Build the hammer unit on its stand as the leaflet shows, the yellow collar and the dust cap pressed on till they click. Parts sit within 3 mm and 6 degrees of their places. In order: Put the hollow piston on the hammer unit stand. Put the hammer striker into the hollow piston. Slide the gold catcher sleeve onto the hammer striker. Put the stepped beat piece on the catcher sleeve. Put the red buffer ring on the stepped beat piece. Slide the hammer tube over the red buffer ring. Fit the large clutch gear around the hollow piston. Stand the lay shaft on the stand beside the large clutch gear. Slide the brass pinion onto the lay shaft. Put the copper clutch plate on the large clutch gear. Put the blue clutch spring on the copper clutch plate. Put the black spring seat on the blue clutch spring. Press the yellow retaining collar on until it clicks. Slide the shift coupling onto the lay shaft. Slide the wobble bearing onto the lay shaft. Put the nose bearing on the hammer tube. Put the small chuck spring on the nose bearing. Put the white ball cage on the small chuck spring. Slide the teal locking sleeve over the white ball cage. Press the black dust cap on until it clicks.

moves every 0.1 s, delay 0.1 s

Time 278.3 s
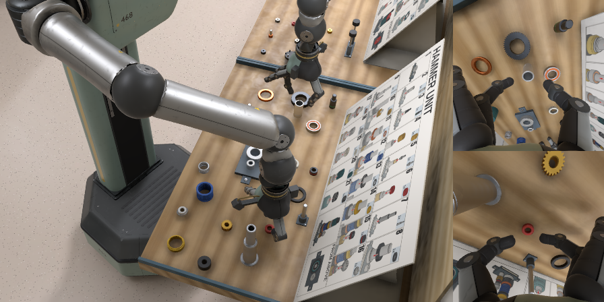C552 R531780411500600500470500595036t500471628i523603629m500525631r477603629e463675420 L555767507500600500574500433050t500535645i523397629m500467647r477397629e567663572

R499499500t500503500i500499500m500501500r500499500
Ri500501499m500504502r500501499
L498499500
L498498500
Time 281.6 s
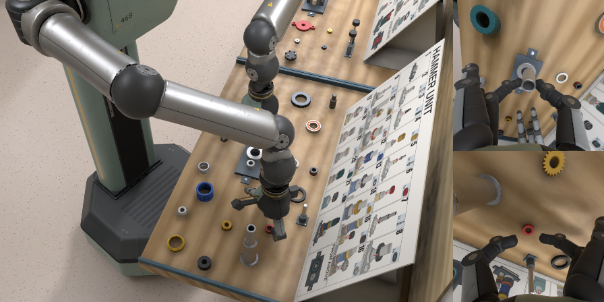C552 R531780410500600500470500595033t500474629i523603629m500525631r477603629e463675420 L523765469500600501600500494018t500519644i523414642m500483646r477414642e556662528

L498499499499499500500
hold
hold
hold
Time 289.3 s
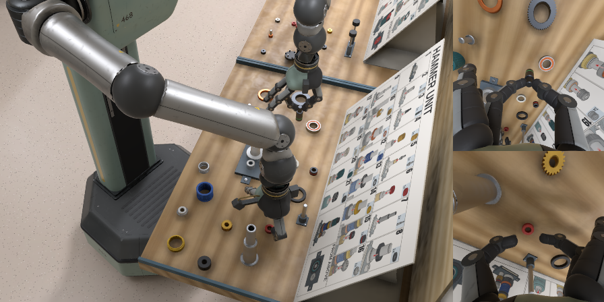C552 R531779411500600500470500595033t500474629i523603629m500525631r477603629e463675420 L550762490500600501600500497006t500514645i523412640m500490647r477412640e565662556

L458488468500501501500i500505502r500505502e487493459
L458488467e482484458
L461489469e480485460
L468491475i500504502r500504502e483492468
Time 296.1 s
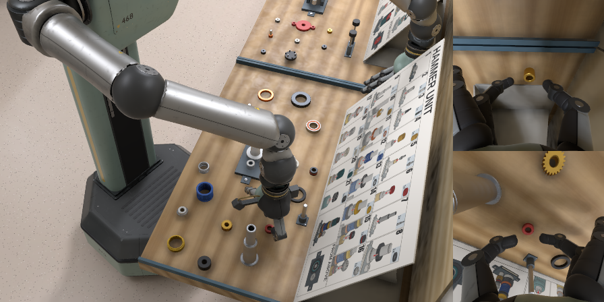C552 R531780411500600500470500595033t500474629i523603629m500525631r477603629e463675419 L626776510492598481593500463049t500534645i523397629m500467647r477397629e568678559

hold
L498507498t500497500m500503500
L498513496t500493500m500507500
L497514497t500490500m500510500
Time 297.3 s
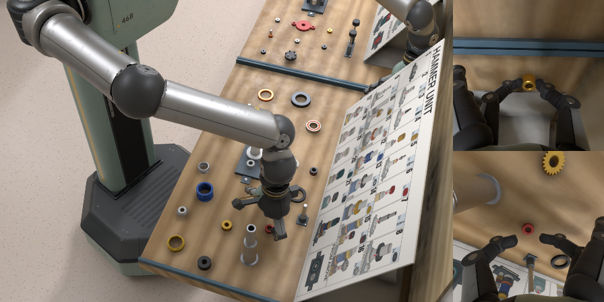C552 R531780411500600500470500595033t500474629i523603629m500525631r477603629e463675419 L626782509492598481593500463017t500520645i523401632m500484646r477401632e567683556

L497477500t500489496i500506505m500515494r500506505
L496475501i500507505r500507505
L494479503i500507504r500507504
L484485507500499500500i500507504r500507504
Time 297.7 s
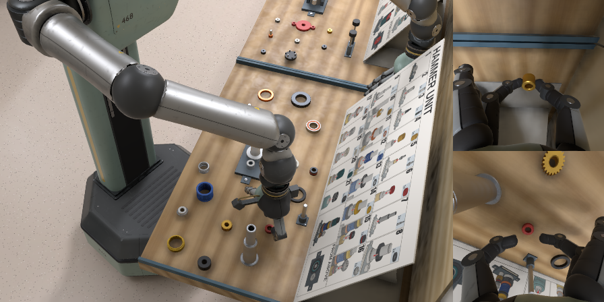C552 R531779411500600500470500595033t500474629i523603629m500525631r477603629e463675419 L626774509492598481593500463017t500519645i523409638m500484646r477409638e568678559

L472489512500498500500i500507504r500507504
L460490516500497500500i500507504r500507504
L452491517500497500500i500507504r500507504
L447492516500497501500
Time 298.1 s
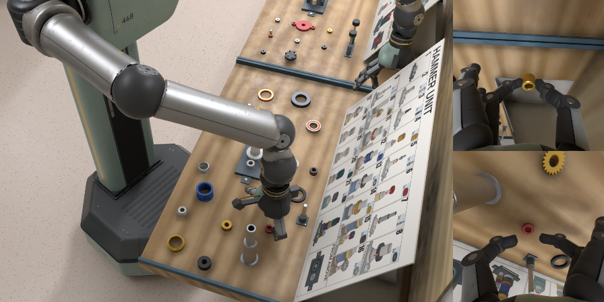C552 R531779411500600500470500595033t500474629i523603629m500525631r477603629e463675419 L613770515493598481594499466017t500519645i523417643m500484646r477417643e568673576

L446492512500497501500
L446493508500496501500
L445494506500496501500
L445494501500496501500
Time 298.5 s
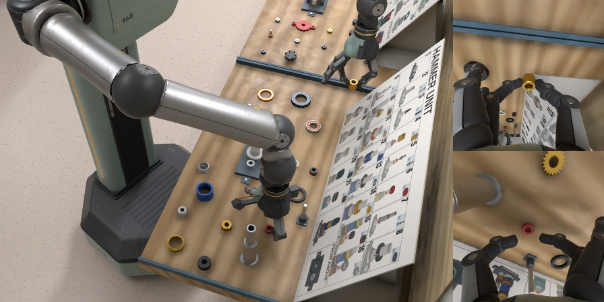C552 R531779411500600500470500595033t500474629i523603629m500525631r477603629e463676419 L590767520494598480596500471017t500519645i523421645m500484646r477421645e563673596

L445494497500496501500e496498511
L446494491500496501500
L446494486500495501500
L449494480500495501500
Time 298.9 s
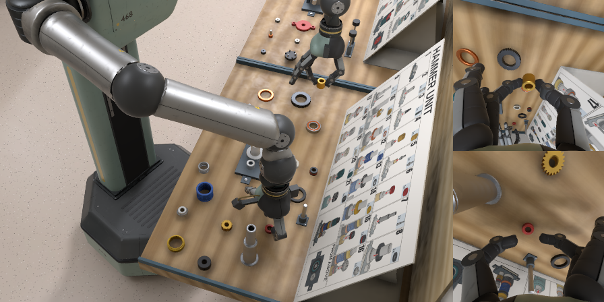C552 R531779411500600500470500595033t500474629i523603629m500525631r477603629e463675420 L567764518496598480598500478017t500519645i523421645m500484646r477421645e561673603

L452494475500496500500
L455494470500496500500e511492461
L458495466499495501500e510490453
L461495462499495501500
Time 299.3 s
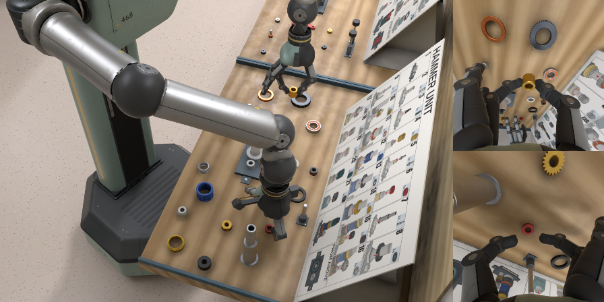C552 R531780411500600500470500595033t500474629i523603629m500525631r477603629e463675420 L547762506497598480599500485017t500519645i523421645m500484646r477421645e565671592

L464495460500496501500
L466495457500496500500
L469495455500496500500
L472496454500497500500e493494441
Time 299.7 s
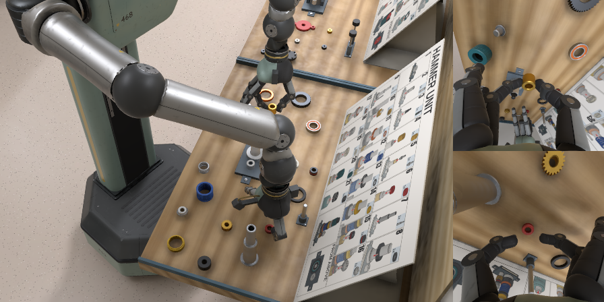C552 R531780411500600500470500595033t500474629i523603629m500525631r477603629e463675420 L532761488498598480600500491017t500519645i523421645m500484646r477421645e567668567

L476496455499497500500e489495446
L482496464499497500500e490499460
L487497475e492499473
L493498488e496500487
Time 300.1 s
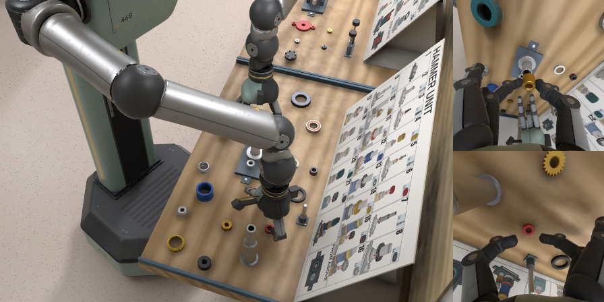C552 R531780410500600500470500595033t500474629i523603629m500525631r477603629e463675420 L523760471499598479600500496017t500519645i523421645m500484646r477421645e563666544

hold
hold
hold
hold
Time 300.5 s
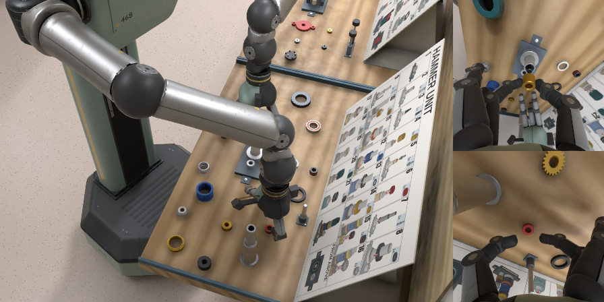C552 R531779411500600500470500595033t500474629i523603629m500525631r477603629e463675420 L522759469499598479600500496017t500519645i523421645m500484646r477421645e562665541

hold
L500500501
hold
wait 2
L499505500
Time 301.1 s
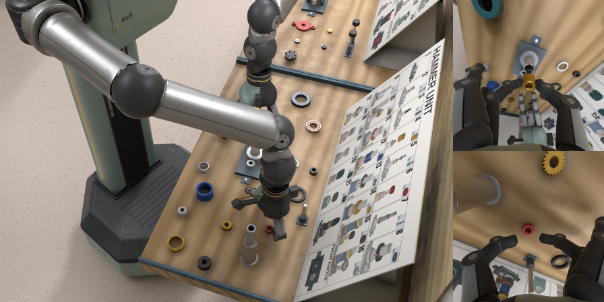C552 R531780411500600500470500595033t500474629i523603629m500525631r477603629e463675420 L522760469499598479600500496017t500519645i523421645m500484646r477421645e562666541

L499511500
L499512500501500500500
L499510500
L499510500
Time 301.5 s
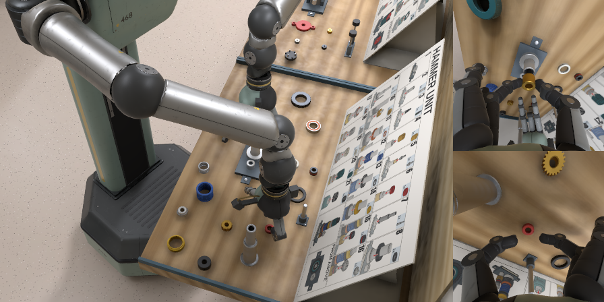C552 R531780411500600500470500595033t500474629i523603629m500525631r477603629e463675420 L522763469499598480600500496017t500519645i523421645m500484646r477421645e562668540

L499510501
L499505501
hold
hold
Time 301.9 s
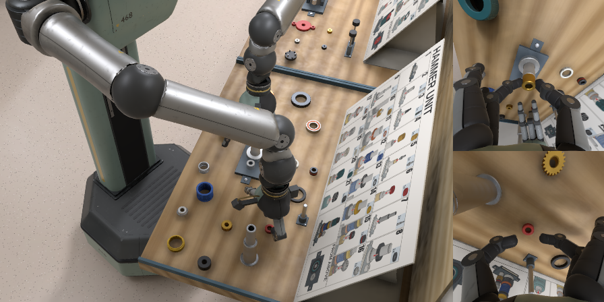C552 R531780411500600500470500595033t500474629i523603629m500525631r477603629e463675420 L522767469499598480600500496017t500519645i523421645m500484646r477421645e563671539

Lt500494498m500508498
L499498500t500499500m500501500
Lt500501500m500499500
L499497502t500501500
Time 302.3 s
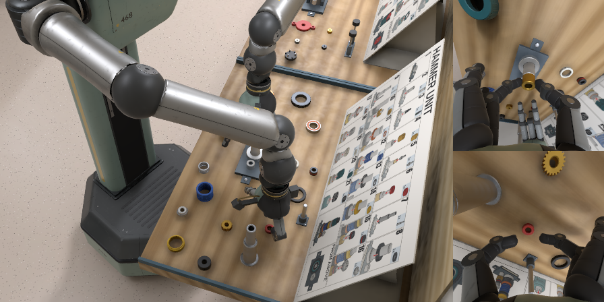C552 R531780411500600500470500595033t500474629i523603629m500525631r477603629e463675420 L522767468499598480600500496019t500519645i523421645m500483647r477421645e562671539

L498491510501499500500t500501500m500500499
L498484519503500500500t500502500
L497482531505500499500t500505500i500498499m500495500r500498499
L496485540506500499500t500507500i500488493m500492500r500488493e503486517
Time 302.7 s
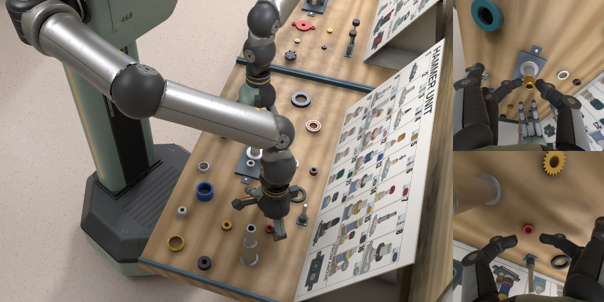C552 R531780411500600500470500595033t500474629i523603629m500525631r477603629e463675420 L522763474499598483600500496021t500521645i523421645m500482646r477421645e563668542

L495495546507500500500i500486492r500486492e503491518
L495506548508500500500i500487492r500487492
L496516547508500500500i500488491r500488491
L496521542507500500500i500490492r500490492
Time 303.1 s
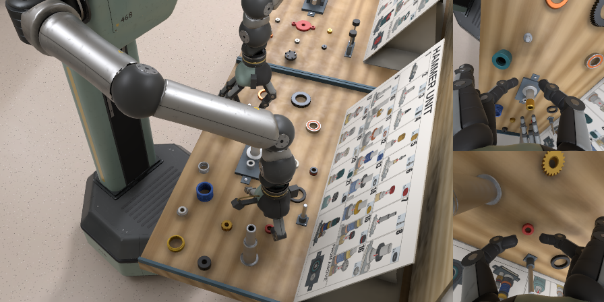C552 R531779411500600500470500595033t500474629i523603629m500525631r477603629e463675420 L520762494500600493600500496034t500527645i523407637m500475646r477407637e565664550

L496520533505500500500
L497514522504500500500
L498507511i500498498r500498498
hold
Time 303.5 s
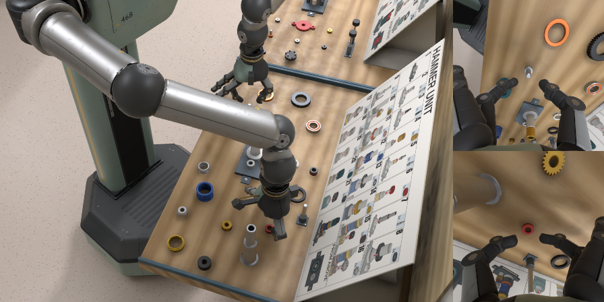C552 R531780411500600500470500595033t500474629i523603629m500525631r477603629e463675420 L519770507500600500600500496035t500527645i523399630m500474646r477399630e566670555

hold
hold
hold
L499503500t500498500m500501500
L500507500t500495500m500504500
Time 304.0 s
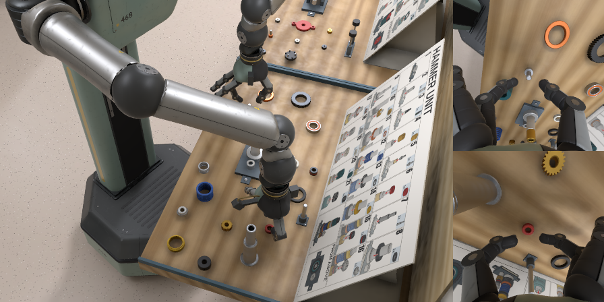C552 R531780411500600500470500595033t500474629i523603629m500525631r477603629e463675420 L519770507500600500600500496035t500527645i523398629m500474646r477398629e567670555

L500508501
L499507500t500495500m500504500
L499507500t500495500m500504500
L499506500t500495500m500504500
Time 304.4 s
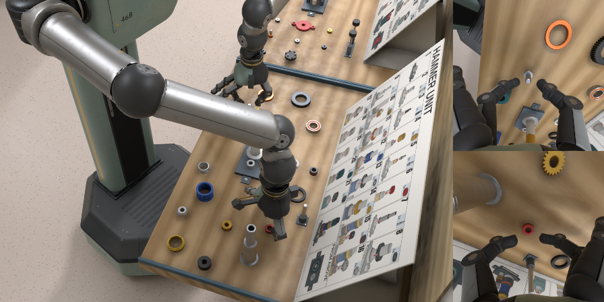C552 R531780411500600500470500595033t500474629i523603629m500525631r477603629e463675420 L519774507500600500600500496027t500523645i523398629m500478646r477398629e567673554

L499505501t500495500m500504500
L499504501t500495500m500504500
L499502500t500495500m500504500
Lt500495500m500504500
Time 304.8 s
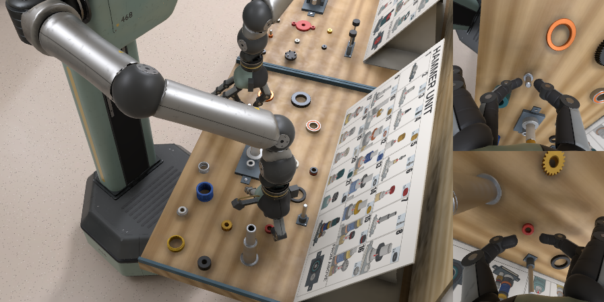C552 R531780411500600500470500595033t500474629i523603629m500525631r477603629e463675420 L519776507500600500600500496017t500518645i523398629m500482646r477398629e567675554

Lt500495500m500504500
Lt500495500m500504500
Lt500495500m500504500
L499498500t500498499m500503499
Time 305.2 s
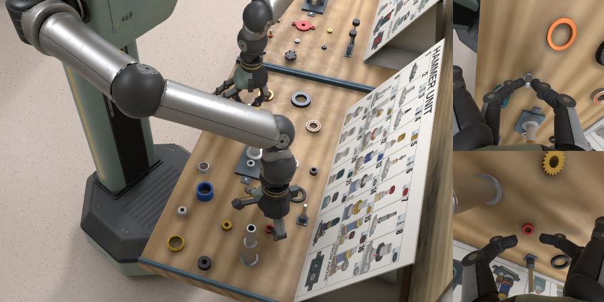C552 R531780411500600500470500595033t500474629i523603629m500525631r477603629e463675420 L519777507500600500600500496008t500513645i523398629m500486647r477398629e567675554

L499492498t500495497i500503503m500509496r500503503
L499485493t500491496i500506505m500515493r500506505
L500478482t500490496i500506505m500516493r500506505e496482488
L500473472t500490496i500506505r500506505e493471481
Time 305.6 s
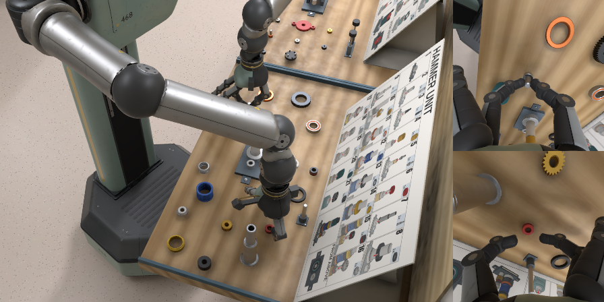C552 R531780411500600500470500595033t500474629i523603629m500525631r477603629e463675420 L520773506500600500600500496006t500511645i523400631m500487646r477400631e567673553

L501471465i500506505r500506505e489467476
L501472463i500507505r500507505e489474477
L502473461i500507505r500507505e489482477
L502476460i500507504r500507504e486479475
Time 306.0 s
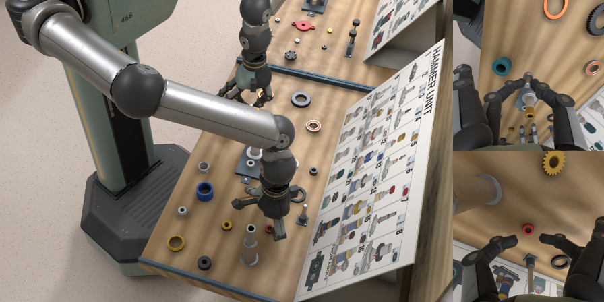C552 R531780410500600500470500595033t500474629i523603629m500525631r477603629e463675420 L521762492500600500600500496005t500511645i523407637m500488646r477407637e562660544

L502480461i500507504r500507504e483477474
L502482461e483484474
L502488469i500505503r500505503e488493480
L501494478499500500500e491497485
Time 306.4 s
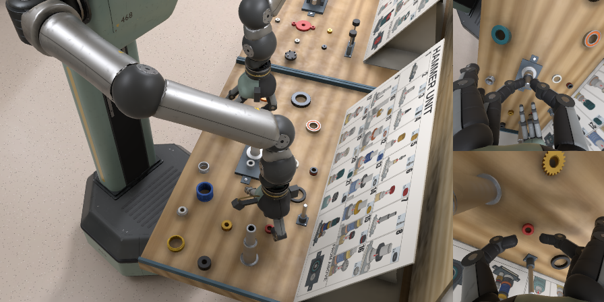C552 R531780411500600500470500595033t500474629i523603629m500525631r477603629e463675420 L522753474500600501600500496005t500511645i523415642m500488646r477415642e556652533

L500498490e496501492
L500498498
hold
hold
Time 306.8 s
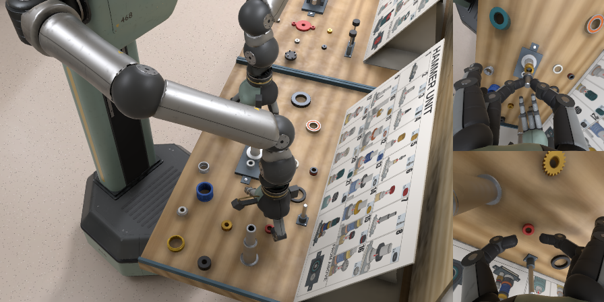C552 R531780410500600500470500595033t500474629i523603629m500525631r477603629e463675420 L522752468500600500600500496005t500511645i523419644m500488646r477418644e553651529

R498505500 L501505501499500502500
R498511499 L502510500499500504500
R498514500 L502512500
R499512500 L500510501500500501500
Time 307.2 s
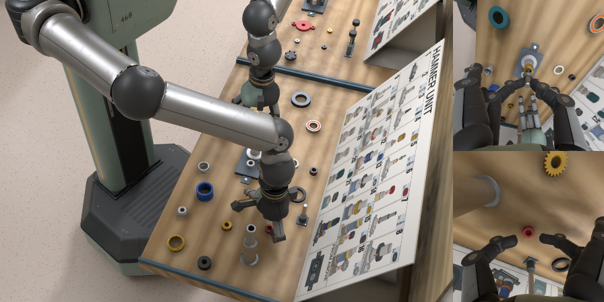C552 R531782410500600500470500595033t500474629i523603629m500525631r477603629e463677420 L523754468497600499600503496005t500511645i523419644m500488646r477419644e555653531

R498509501 L499509501
R499504501 L498509501
hold
L499501501
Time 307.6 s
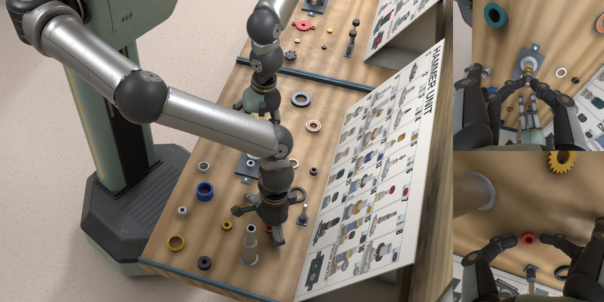C552 R531786410500600500470500595033t500474629i523603629m500525631r477603629e464680420 L523758468496600499600504496005t500511645i523419644m500488646r477419644e556656530

hold
hold
R498501500t500502500m500498500 Lt500493497m500512495
R498502500t500505500m500495500 L500498500t500498499m500504499
Rt500509500m500491500 Lt500501500m500499500
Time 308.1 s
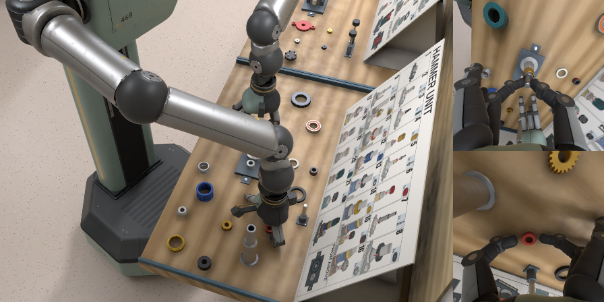C552 R531787410500600500470500595032t500474629i523603629m500524630r477603629e464680420 L523759468496600499600504496005t500511645i523419644m500488646r477419644e556657530

Rt500511500m500489500 L500499502
Rt500499500m500499500 L501501511497503500500t500501500
Rt500499499i500496504m500497498r500496504 L503503522495506500500t500501500m500500499
Rt500500498i500494505m500496497r500494505 L507506534493509500500t500503500m500497500
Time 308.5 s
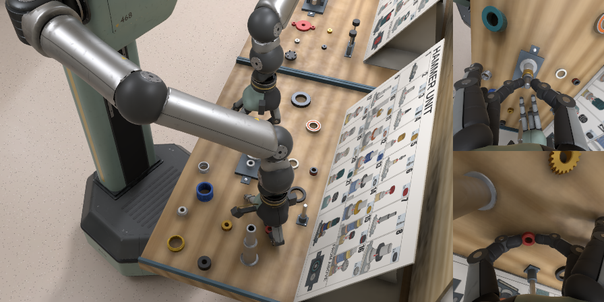C552 R531787410501600500470500595019t500480629i523603629m500517630r477603629e464680420 L523759471496600496600504493009t500513645i523419644m500486646r477419644e557657532

Rt500501499i500494505r500494505 L510509541490512501500t500508500i500492495m500493500r500492495e520507556
Rt500503500i500494505m500495499r500494505 L513511543489513501500t500512500i500488492m500490501r500488492
R499500501i500494505r500494505 L516512542489513501500t500513500i500484489m500488500r500484489
R499499500t500504499i500494505r500494505 L519513540490513502500t500513500i500487491m500488500r500487491
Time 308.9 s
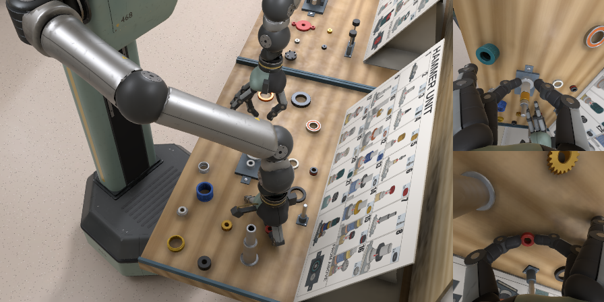C552 R531787410500600501470499595018t500480628i523599632m500515629r477599632e464680420 L528763488493598483597503475024t500521645i523410639m500479646r477410639e565660555

R499497500t500504499i500494505m500495499r500494505 L521513539490513503500t500513500i500491493m500488500r500491493
R499497500i500494505m500495498r500494505 L523513536490513503500t500513500i500495496m500488500r500495496
Rt500504499i500493505m500494498r500493505 L525513535490513503500t500513500i500498498m500488500r500498498
R499497499 L528513534491513504500i500496496m500492500r500496496
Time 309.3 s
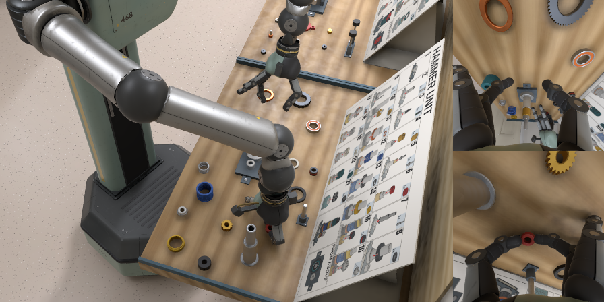C552 R531786410500600501470499595017t500481629i523595636m500516630r477595636e464680420 L538769504483594470590502456052t500535645i523401632m500464647r477401632e565669588

R498496500 L530514532491513504500i500497497m500496500r500497497
R498491503499498499500t500504498i500495503r500495503 L532515529491513504500i500496497m500499500r500496497e486517533
R498483510500496500500r500495503 L533514526491513505500i500497498r500497498e491515520
R496476522500492500500i500496502r500495503 L526510520493510504500
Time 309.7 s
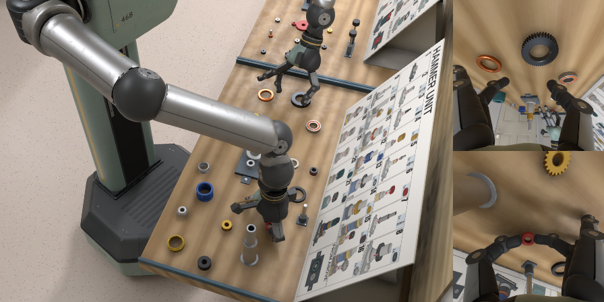C552 R530783411500600500468500595017t500481629i523588640m500515630r477589640e463678420 L552776517470587462580501440065t500542645i523399630m500459647r477399630e558678610

R494473534500488500500i500496502r500495503 L518507514496507502500
R493471540500485500500i500496502 L509503507498503501500i500499499r500499499
R493471543500485500500i500495502e501475505
R493472545500484500500e502476507
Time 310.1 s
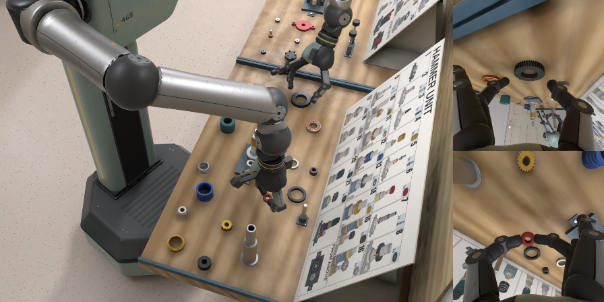C552 R529771426501600500451500587017t500481629i523584642m500515630r477584643e461669418 L559778522463584459574500433065t500542645i523399630m500459647r477399630e557680612

R493474546501484500500i500496502e504480509
R493476546501484500500i500497502 L499499500
R493476546501483500500
R493478547501483500500
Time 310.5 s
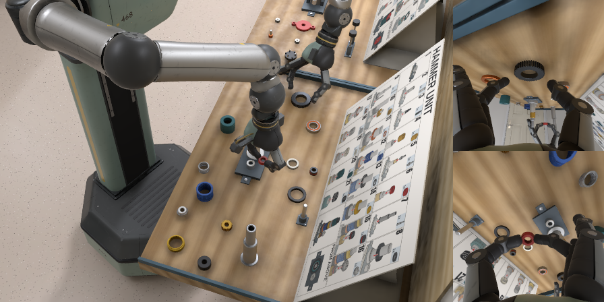C552 R526760447501600500431501573017t500481629i523579645m500515630r477583643e462659421 L559778522464584459575500433065t500542645i523399630m500459647r477399630e557680612

R493481545500484501500
R494486537500487501500
R495491526501490500500
R497495513
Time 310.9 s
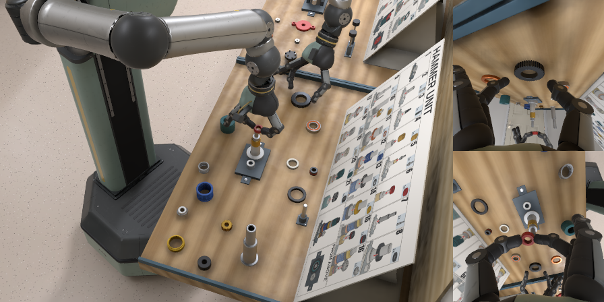C552 R524753465500600500417500556017t500481629i523578645m500515630r477583643e465653428 L559778522464584459575500433065t500542645i523399630m500459647r477399630e557680612

hold
R498500500500500500500
hold
R499500500
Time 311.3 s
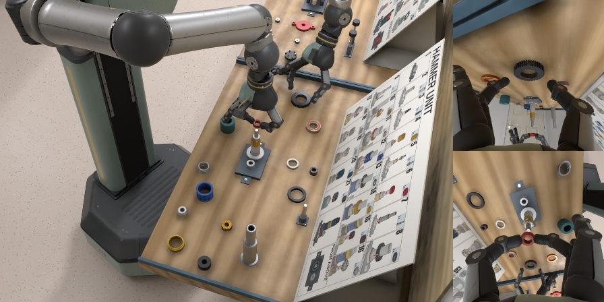C552 R524753467500600501415500553017t500481629i523578645m500515630r477583643e466652429 L559778522464584459575500433065t500542645i523399630m500459647r477399630e557680612

R499504500498500498500
R498509500497500497500
R498511500497500497500
R498510500
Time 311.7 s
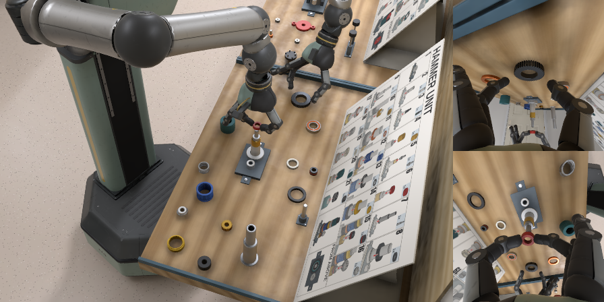C552 R524755467503600498415504553017t500481629i523578645m500515630r477583643e466653429 L559778522464584459575500433065t500542645i523399630m500459647r477399630e557680612

R498510500
R498512500
R499514500500500499500e504507502
R499513500
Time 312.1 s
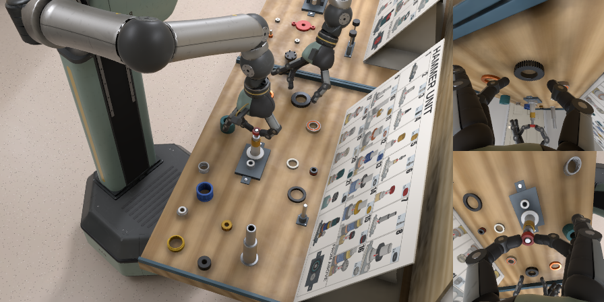C552 R524761467504600497415505553017t500481629i523578645m500515630r477583643e467656429 L559778522464584459575500433065t500542645i523399630m500459647r477399630e557680612

R498508500
hold
R499500500
hold
hold
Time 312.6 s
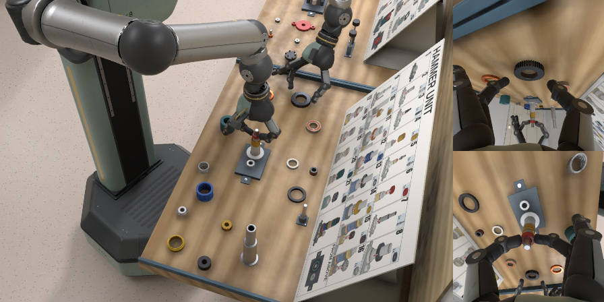C552 R524764467505600497416506553017t500481629i523578645m500515630r477583643e468658429 L559778522464584459575500433065t500542645i523399630m500459647r477399630e557680612

Rt500504499i500501499
Rt500498505i500504497m500500504r500503498
Rt500482516i500512493m500520516r500509494
R498500500t500459518i500520488m500544518r500511493
Rt500452512i500515491m500553510r500513491
